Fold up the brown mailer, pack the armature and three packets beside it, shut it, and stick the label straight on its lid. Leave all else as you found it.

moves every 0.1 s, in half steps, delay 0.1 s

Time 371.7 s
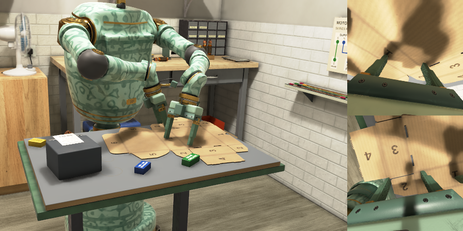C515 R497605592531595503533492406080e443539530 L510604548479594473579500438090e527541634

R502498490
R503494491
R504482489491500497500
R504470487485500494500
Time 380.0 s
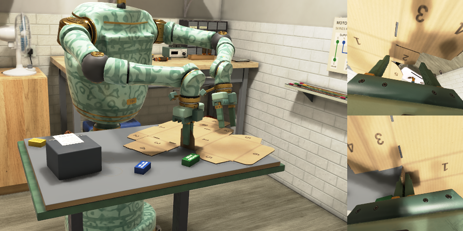C515 R518603536500600501561499579002e446541532 L558602587515594469560516579080e557529672

L500512500
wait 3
R498504500498500500500
hold
L500498500
hold
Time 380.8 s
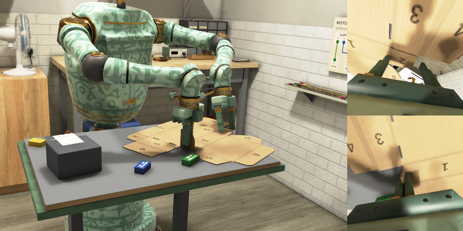C515 R518603535500600501561499579002e446541532 L558605587515594469560516578080e557531672

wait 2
L496500488
L490500477500502500500
L487500480
L490498487
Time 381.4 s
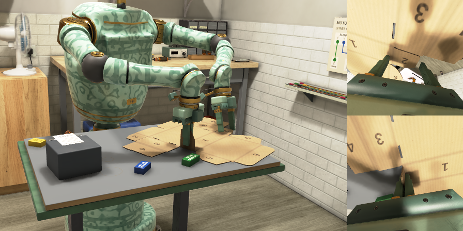C515 R518603535500600501561499579002e446541532 L557605584514594469560516578080e556532669

L495496493
L497490496498500500500e500488498
L497480496495500505500
L497470496489500508500
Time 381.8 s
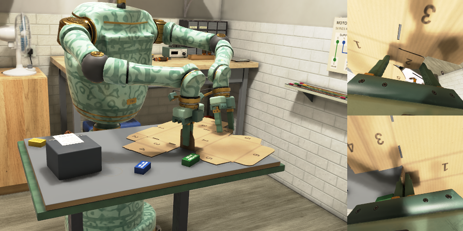C515 R518603535500600501561499579002e446541532 L556604582515594469561517578080e555531668

L493464493485500510500
L490462489482500513500
L487462482480502515500
L483464478482500515485
